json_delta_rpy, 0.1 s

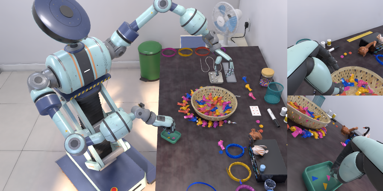R 531 175 47, 18 19 -97, 66 70 26, 0, tips 16 47 122, 16 58 124, 7 45 63, -10 43 56. L 529 576 188, 27 -51 -82, -89 -46 0, 31, tips 15 -24 124, 21 -70 125, 4 -71 125, -12 -70 121. Camera 1206 -488 1133, -60 46 -66, 66 75 -8

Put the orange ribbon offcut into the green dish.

{"right": {"thumb": {"thumb_x": 1.2, "thumb_y": 0.5, "thumb_z": -0.1}}}
